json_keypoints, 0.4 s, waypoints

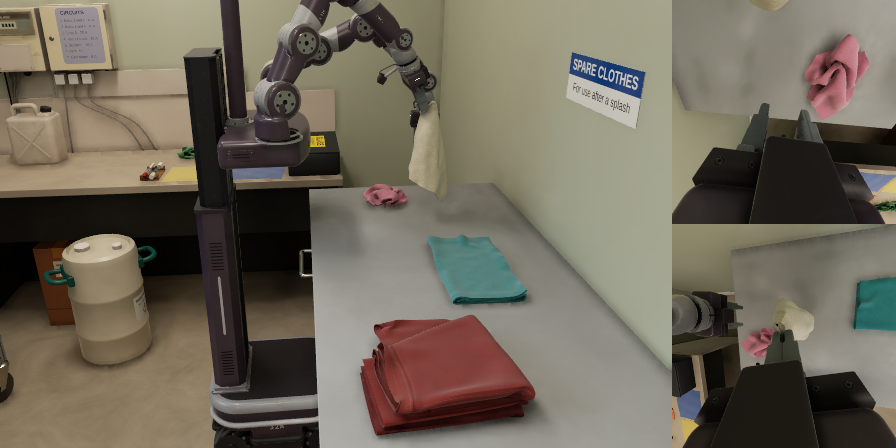R 503 -9 1165, 39 17 -90, 12 -98 -14, 4. L 552 177 985, -1 0 -100, -99 11 1, 42. Base. Camera 79 -1796 1534, 8 92 -38, 100 -9 -2
{"right": {"points": [456.0, -29.6, 1273.9, 501.3, 3.2, 1167.1, 504.3, -20.7, 1163.7]}, "left": {"points": [553.2, 177.1, 1105.4, 521.3, 180.1, 985.7, 582.6, 173.4, 985.1]}, "base": [0.0, 0.0, 0.000]}

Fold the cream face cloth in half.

{"right": {"points": [470.2, -23.6, 1265.0, 520.7, 8.8, 1160.5, 519.1, -13.1, 1155.3]}, "left": {"points": [553.1, 177.4, 1105.3, 521.2, 180.3, 985.6, 582.5, 173.6, 985.0]}, "base": [0.0, 0.1, 0.000]}
